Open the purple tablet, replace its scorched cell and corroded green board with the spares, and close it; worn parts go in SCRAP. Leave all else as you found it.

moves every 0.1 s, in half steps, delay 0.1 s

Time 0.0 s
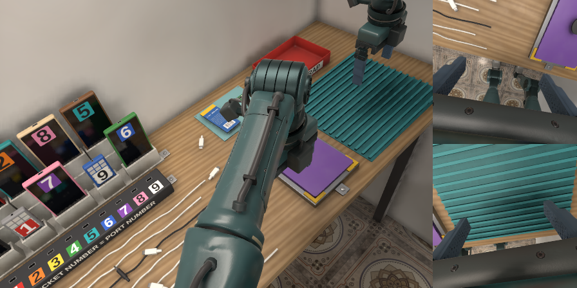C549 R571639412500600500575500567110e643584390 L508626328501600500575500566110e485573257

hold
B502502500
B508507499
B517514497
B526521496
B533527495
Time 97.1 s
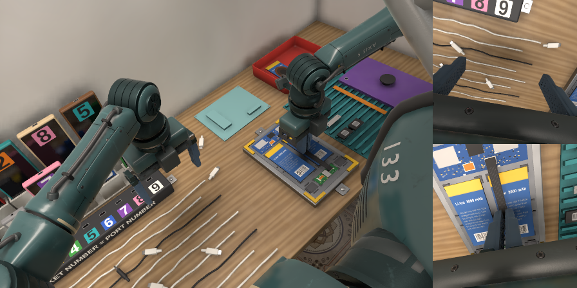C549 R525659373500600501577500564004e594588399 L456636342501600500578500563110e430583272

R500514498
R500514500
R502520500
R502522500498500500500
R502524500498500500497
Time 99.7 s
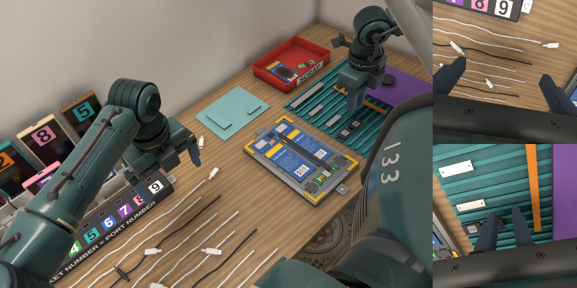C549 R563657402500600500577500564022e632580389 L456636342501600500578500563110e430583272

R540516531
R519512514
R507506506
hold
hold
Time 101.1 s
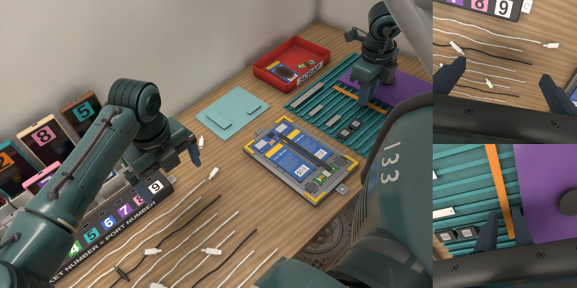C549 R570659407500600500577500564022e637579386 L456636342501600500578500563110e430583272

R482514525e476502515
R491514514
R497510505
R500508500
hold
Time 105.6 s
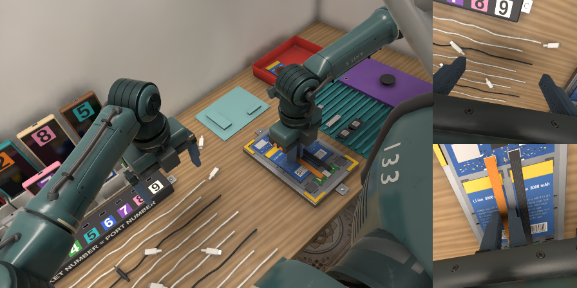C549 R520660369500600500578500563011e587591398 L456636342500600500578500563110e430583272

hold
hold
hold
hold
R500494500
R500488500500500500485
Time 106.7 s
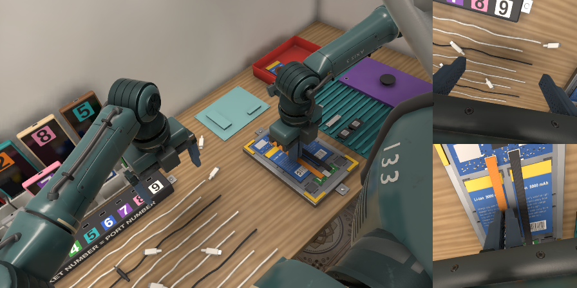C549 R520659369500600500578500563004e587590398 L456636342501600500578500563110e430583272

R500512500
R500514500
R500514500
R500518500
R500522500
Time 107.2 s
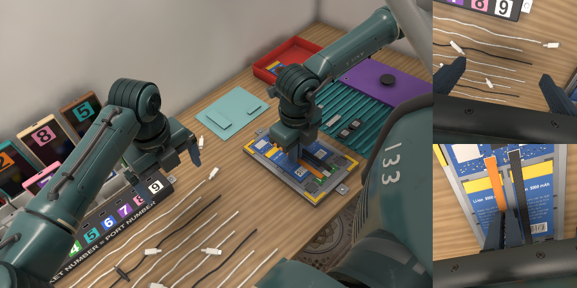C549 R520660369500600501578500563004e587591398 L456635342500600500578500563110e430583272

R500524500
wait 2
R500510500
R500496500
R502488502502498502500
R504480509507498508497
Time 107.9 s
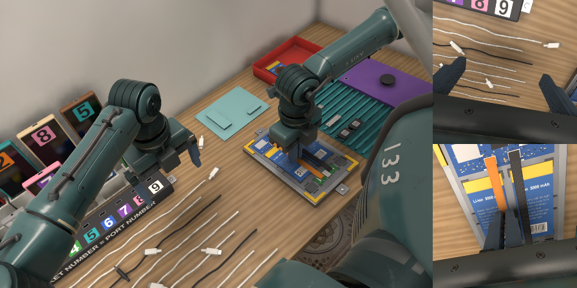C549 R520660369500600500578500563004e587591398 L456636342501600500578500563110e430583272

R516484530509500508500
R527490557509500508540
R535496575509500506540e565476504
R539500584509500506540
R541500586509500508540
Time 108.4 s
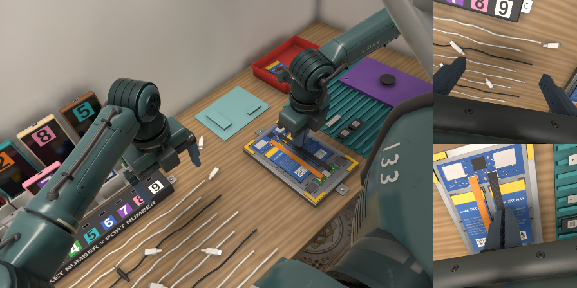C549 R525657379494600507577500564008e597587399 L456636342501600500578500563110e430583272

R542500589509500508540
R540500588510500508532
R539502584511500506500
R533508566509500506500
R522512548509500506500
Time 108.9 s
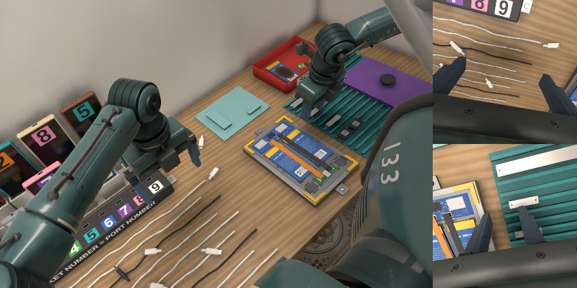C549 R535657401487598515577500564040e615583397 L456636342501600500578500563110e430583272

R511510523
hold
hold
hold
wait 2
R496512499
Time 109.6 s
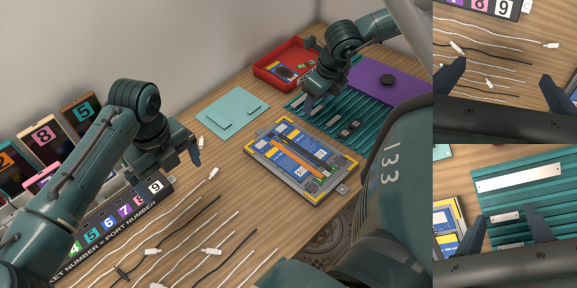C549 R539658408485597519577499564058e619583395 L456636342501600500578500563110e430583272

R494520499
R496520499
R498510500500502502500
hold
R500500502500500500500
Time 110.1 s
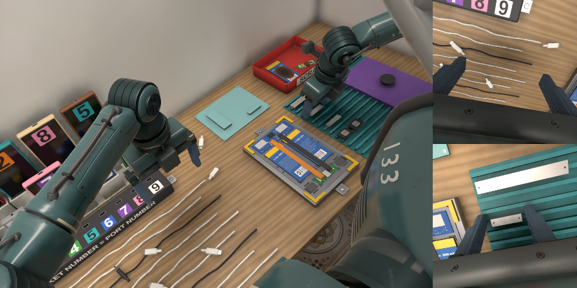C549 R538662407485597519578500563058e617585396 L456636342501600500578500563110e430583272

hold
R500500500500500500460
R500500500500500500460
R500500500500500500460
R500500500500500500460
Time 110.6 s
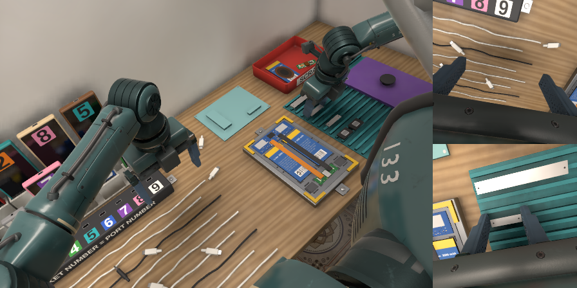C549 R538662408485597519577500563046e617585396 L456636342500600500578500563110e430583272

R500500500500500500490
R500500500500500500490
R500500500500500500490
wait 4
R500490500
R495480495
R474476480
R449478460
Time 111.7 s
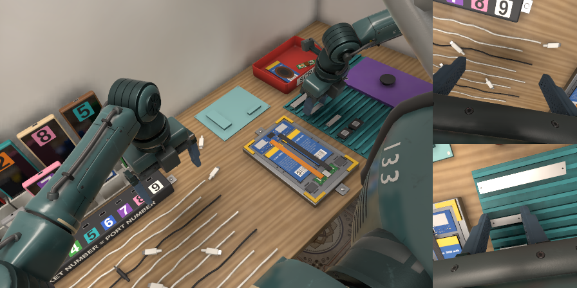C549 R536658406484597519577500563045e616584396 L456636342500600500578500563110e430583272

R430486446e429502517
R417494439
R415500437
R419502438
R435506449
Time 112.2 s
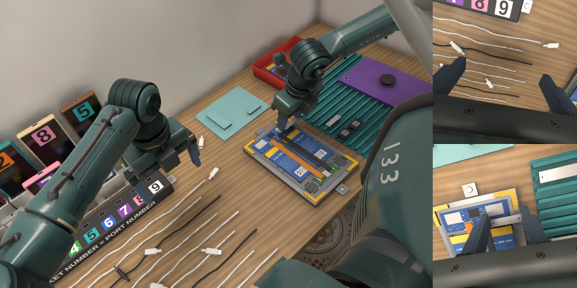C549 R515657391485597519577500563045e594587399 L456636342500600500578500563110e430583272

R456510466
R479508483
hold
hold
hold
hold
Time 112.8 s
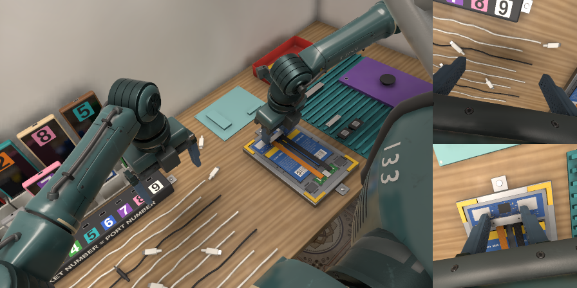C549 R509658386485597519577500563045e588589399 L456636342501600500578500563110e430583272

R500504500
R500508500
R500508500
R500506500
hold
R500502500
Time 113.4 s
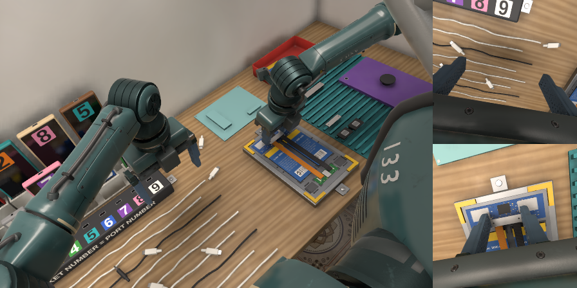C549 R510660386485597519577500563045e587589399 L456636342501600500578500563110e430583272

R500502500498502500500
hold
hold
R500502502
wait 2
R500504502
R500506502
R500512500
R500518500
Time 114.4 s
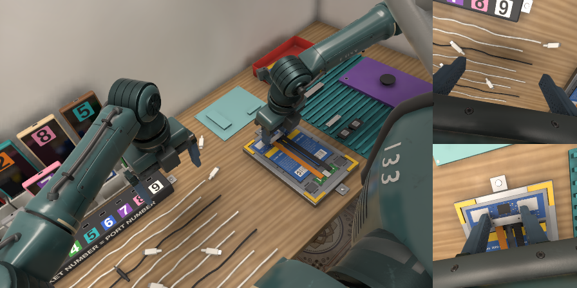C549 R510660386485597518578500563045e587589399 L456636342500600500578500563110e430583272

R500524500
R500524500
R500522500
R500512500
R500500500
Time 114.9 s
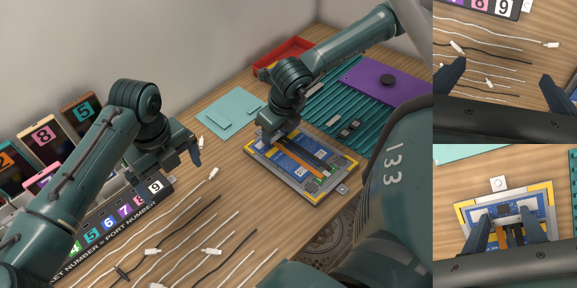C549 R510660387485597519578500563045e587590398 L456635341500600500578500563110e430583272

R500498500
hold
hold
hold
R500498500500500500513
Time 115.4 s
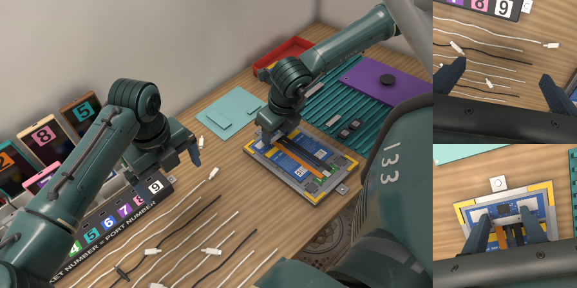C549 R510660387485597519578500563045e587590399 L456636342501600500578500563110e430583272

hold
R500498500
hold
R500498500498500498500
R504490501495500495500
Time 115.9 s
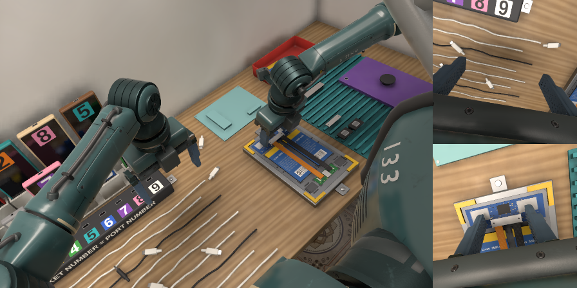C549 R510659387485597518578500563058e587589399 L456636342500600500578500563110e430583272

R511484504491500494500
R541486511490500492500
R570490517490500492500
R593496522491500492500
R605498527491500492500
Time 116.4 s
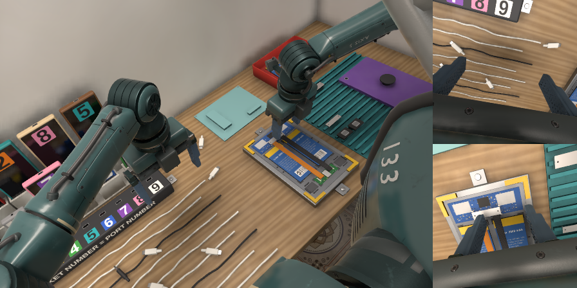C549 R522656390492599511578500563058e599586399 L456636342501600500578500563110e430583272

R611502528490500492500
R607504527490500492500
R586512520490500492500
R557518512490500492500
R527514506
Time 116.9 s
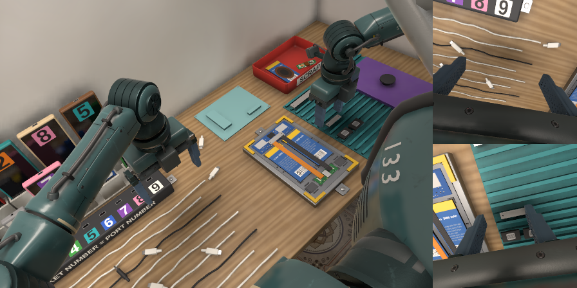C549 R545658395498600502578500563058e618583396 L456636342501600500578500563110e430583272

hold
R500500500500500498500
hold
hold
R500510502
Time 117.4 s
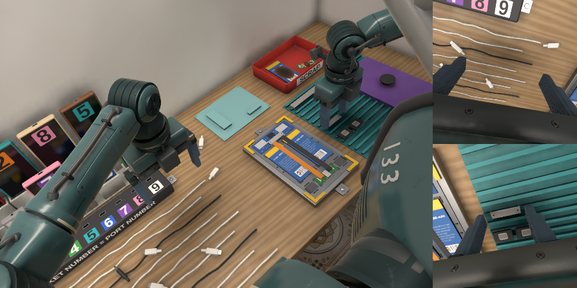C549 R547659395500600500578500563058e619583395 L456636342501600500578500563110e430583272

R500520502500498500500
R500518500
R500510500
hold
hold
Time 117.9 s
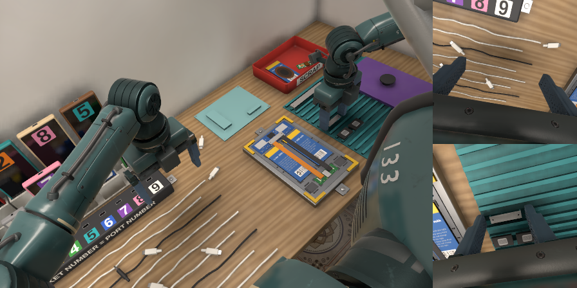C549 R547662396500600500577500564058e619585395 L456636342501600500578500563110e430583272

R502500500500500500460
R502500500500500500460
R500500500500500500460
R500500498500500500460
R500500500500500500490
R500500500500500500490
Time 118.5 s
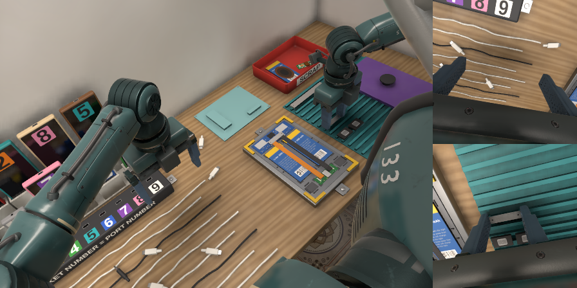C549 R547662396500600500577500564046e619584395 L456636342501600500578500563110e430583272

R500500500500500500490
hold
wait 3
R500492500
R499482496
R491474474
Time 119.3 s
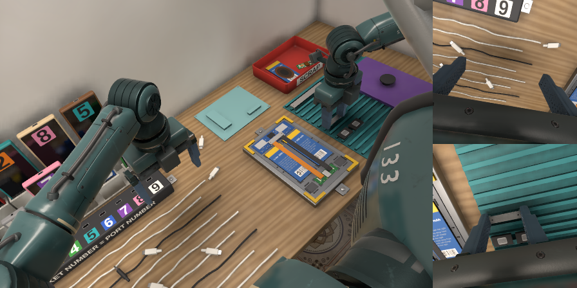C549 R547661396500600500577500564045e619584395 L456636342501600500578500563110e430583272

R483476447e482494506
R473484427e467496511
R469494414e457510511
R468498409e448516511
R469500405498502500500
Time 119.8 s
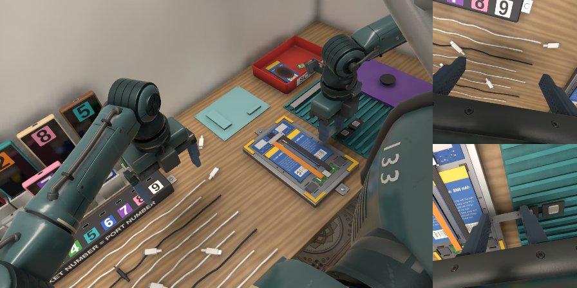C549 R542657379500600501577499564045e614584397 L456636342500600500578500563110e430583272

R469500407
R472502412
R478506432
R485510454
R492508478
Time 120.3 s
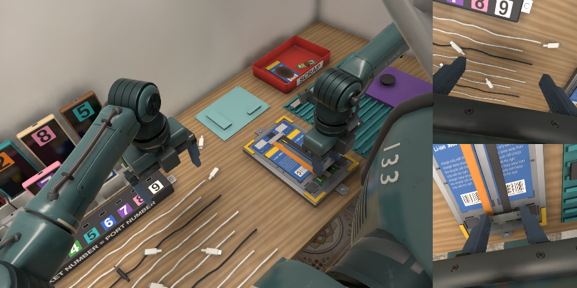C549 R535658358500600500578500563045e597590399 L456636342500600500578500563110e430583272

hold
hold
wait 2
R500504500
R500508500
R500510500500498500500
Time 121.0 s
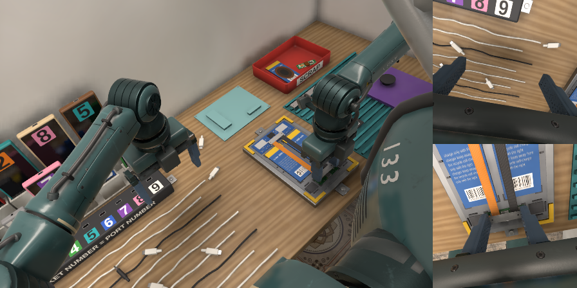C549 R534659357500600500578500563045e595591398 L456636342501600500578500563110e430583272

R500508500
hold
hold
hold
R500502502
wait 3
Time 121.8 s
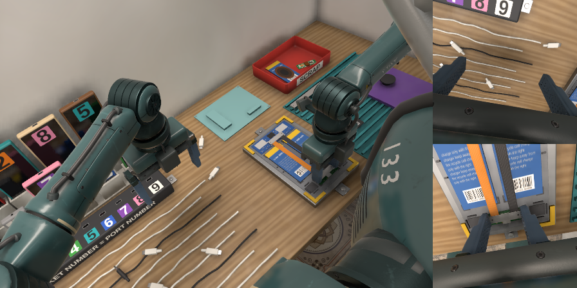C549 R534660357500600500577500564045e595592398 L456636342500600500578500563110e430583272

R500506500
R500510500
R500518500
R500524500
R500524500
R500520500
R500508500
R500498500
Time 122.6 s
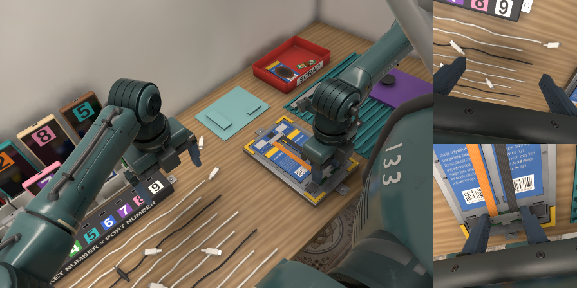C549 R534661357500600500577500564045e595592398 L456636341500600500578500563110e430583272

R500496500
hold
hold
hold
R500496500500500500512
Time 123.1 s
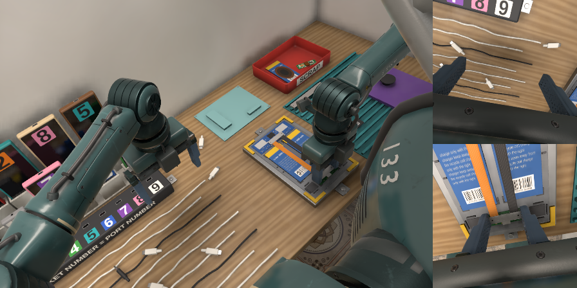C549 R534661357500600500577500564045e595592398 L456636342501600500578500563110e430583272

hold
hold
R500500500
hold
R500496500
R500494500500504500500
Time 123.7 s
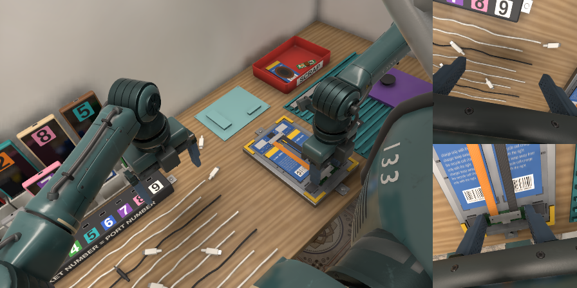C549 R534660357500600500577500564057e595592398 L456636342501600500578500563110e430583272

R503488505500516500500
R506484510500530500500
R512486519500538500500
R515492524500540500473
R519496527500540500500
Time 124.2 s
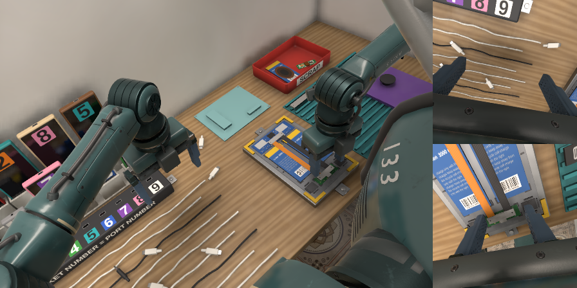C549 R536657359500600500589500545057e598591398 L456636342501600500578500563110e430583272

R518498529500540500500
R518500529500538500500
R516502528502538500500
R516500528502540500500
R516500528500540500500
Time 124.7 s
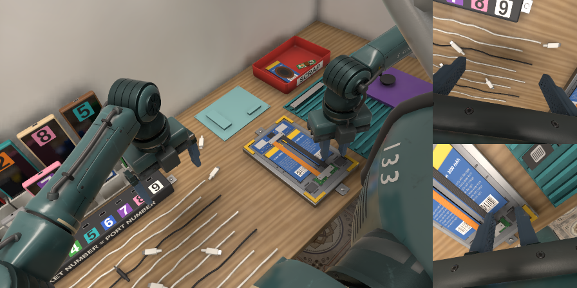C549 R540657367500600501599500511030e607590397 L456636342501600500578500563110e430583272

R518500529500538500500
R518500529500538500500
R518500529500540500500
R516500528500540500500
R516500528500538500500
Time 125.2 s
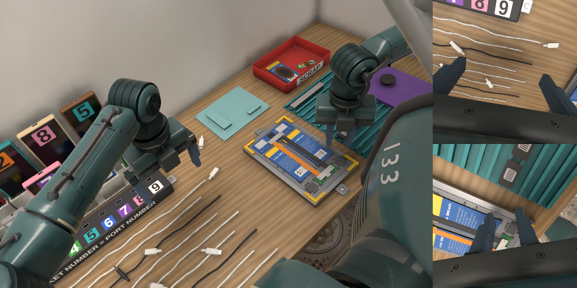C549 R545656374500600501597500476030e615589396 L456636342501600500578500563110e430583272

R518502529500538500500e524490493
R518502529500538500500e524488493
R518504529500540500500e522490492
R517506526500540500500
R515510524502538500500
